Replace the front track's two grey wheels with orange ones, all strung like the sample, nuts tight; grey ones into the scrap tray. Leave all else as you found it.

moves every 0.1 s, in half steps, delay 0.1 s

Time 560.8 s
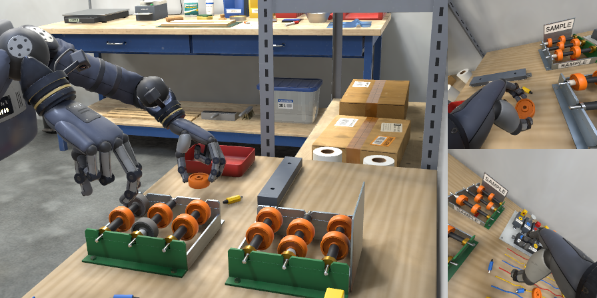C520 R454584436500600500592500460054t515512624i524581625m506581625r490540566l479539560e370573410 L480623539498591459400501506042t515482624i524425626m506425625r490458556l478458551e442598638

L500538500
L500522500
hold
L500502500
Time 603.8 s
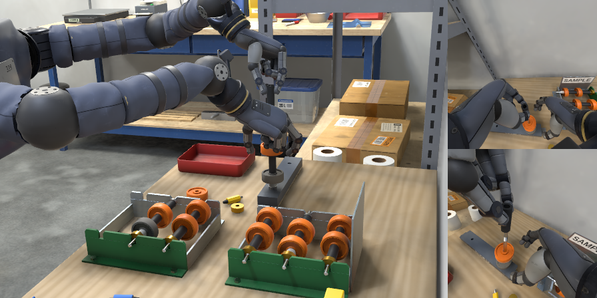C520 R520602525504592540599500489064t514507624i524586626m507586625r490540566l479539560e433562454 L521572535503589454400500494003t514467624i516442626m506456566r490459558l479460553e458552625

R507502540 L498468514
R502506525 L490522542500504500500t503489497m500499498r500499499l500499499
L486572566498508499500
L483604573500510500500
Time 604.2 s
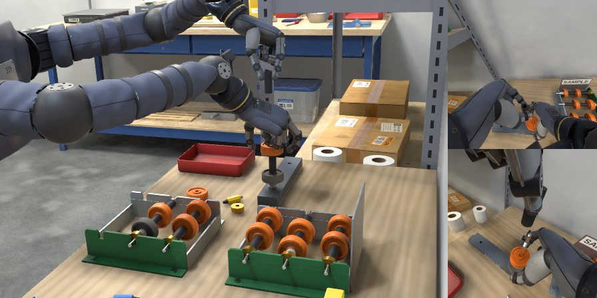C520 R521604534504592540599500488064t514507624i524586626m507586625r490540566l479539560e436562461 L520568539502589454400500496003t515467624i516442626m506456564r490459557l478459551e457551628

L479610567500512500500r499498499e461556579
L474616554499512502500e463548565
L474618539500512500500
L478620515500510500500
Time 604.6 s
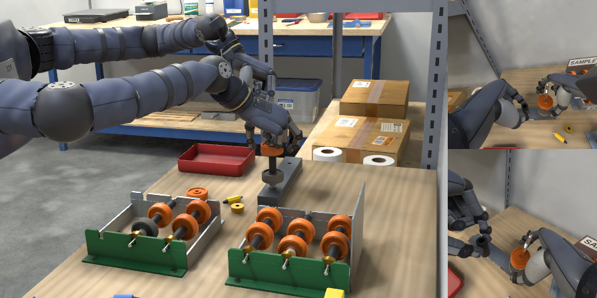C520 R521604534505592540599500488064t514507624i524586626m507586625r490540566l479539560e436562461 L515592554498589454400500505004t515467624i516442626m506455562r490457556l478458551e449564645

L481614494500508500500
L487600490
L494578493500502500500e496530494
L499552497e497516497
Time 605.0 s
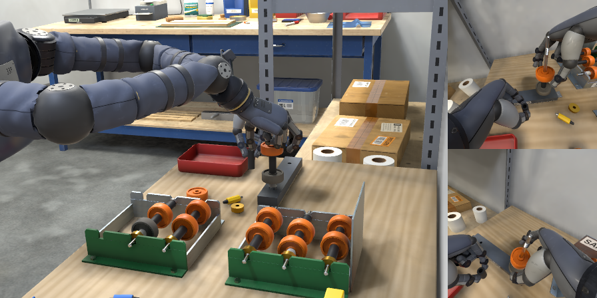C520 R521604534505592540599500488064t514507624i524586626m507586625r490540566l479539560e436562461 L511617555495589454401500511004t515467624i516442626m506455562r490457556l478458551e445575648

L500530500
L500512500
hold
hold
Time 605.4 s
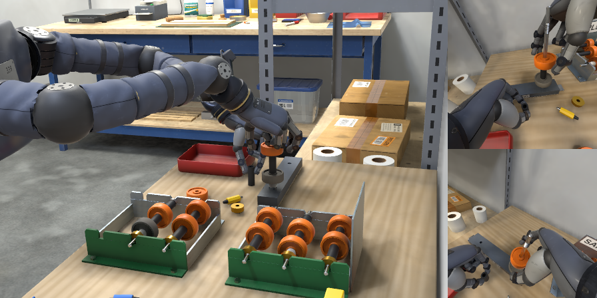C520 R521604534505592540599500488064t514507624i524586626m507586625r490540566l479539560e436562461 L511625555495589454401500511004t515467624i516442626m506455562r490457556l478458551e445578647

hold
hold
hold
R500498500 L499500502
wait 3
R499500497501502498500t501505500i500496500m500495500 Lt501494498i501506498
Lt501500500i500501500
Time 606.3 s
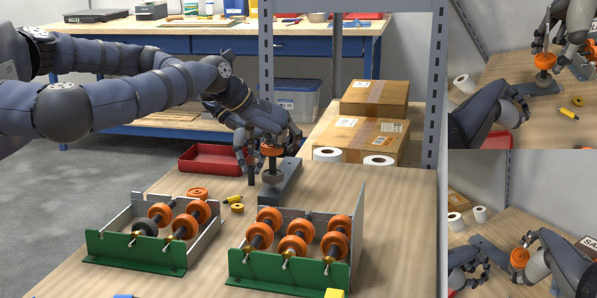C520 R521603534505592540599500488064t514507624i524586626m507586625r490540566l479539560e436562461 L511625555495589454401500511004t515467624i516442626m506455562r490457556l478458551e445578648

Ri500496500m500495500 Lt500501500i500499500
R500500500t500504500i500495500m500495500 Lt500502500i500497500
Rt500504500i500495500m500495500 Lt500503500i500496500
Rt500504500i500495500m500495500 Lt500508500i499491500m500500502r500501502l500501501
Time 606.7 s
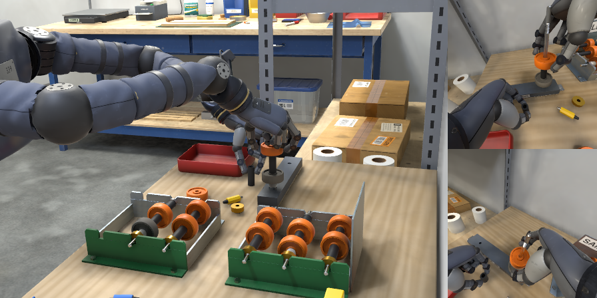C520 R521603533506591540599499488053t515512624i524580626m507580625r490540566l479539560e435562460 L511625555495589454401500511007t516469624i516440626m506455562r490457556l478458551e445578648

Rt500504500i500494500m500495500 Li499491499m500503504r501504503l501503503
Rt500504500i500494500m500495500 Lt500504500m500500505r500501505l500501504
Rt500499500i500494500m499500500 Lm500500506r500501504l501501503
Rt500504499i499498499m500499499 Lm500500506r500499505l500499504
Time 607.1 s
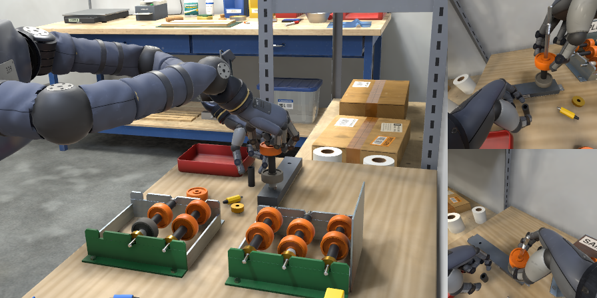C520 R521604533506591540599499488044t515515625i524574626m507574625r490540566l479539560e435562461 L511625555495589454401500511018t515476624i515431625m506457566r490460559l478460554e445578648

Rt500509499i499498499m500497499r500500498l500501498 Lm500500506l501501504
R500496500t501514498i499496499m500495499r500500497l501500497 Lm500500503r500500503l501501504
R502474501l501501497 Lm500500502
R502448501i500493499m500494499r500500497l501501497 Lm500500501r500501501l500500501
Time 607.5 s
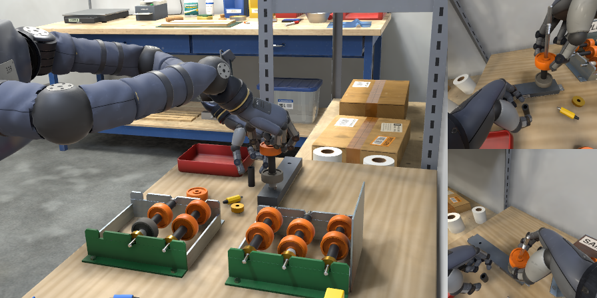C520 R521603533506591540599499488042t515517624i524574625m506574625r490540564l479539558e435562461 L511625555495589454401500511019t515476624i515430625m506457573r490459564l479461559e445578648

R501420498499500502500r500500497 Lr500501501
R500402500i499493499r500500497l500500498e502448510
R499410502e499448508
R498428499r500500497l500500498 L500502500
